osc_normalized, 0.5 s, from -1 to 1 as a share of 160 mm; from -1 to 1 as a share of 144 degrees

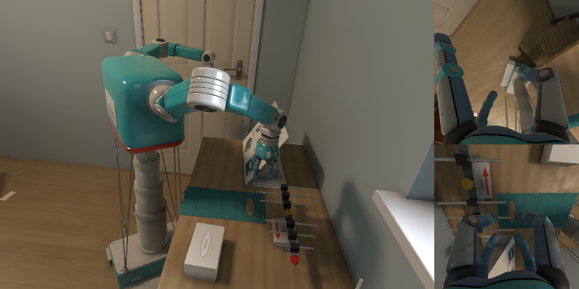R 278 -519 217, 0 1 -100, -18 98 1, 42, tips 0 -28 123, 27 0 123, 0 28 123, -27 0 123. L 479 316 219, -1 0 -100, 88 -47 -1, 54, tips 0 34 123, 96 0 109, 0 -34 123, -95 0 110. Base. Camera -282 -1145 780, 44 76 -49, 88 -48 5

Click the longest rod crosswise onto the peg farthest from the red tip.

done
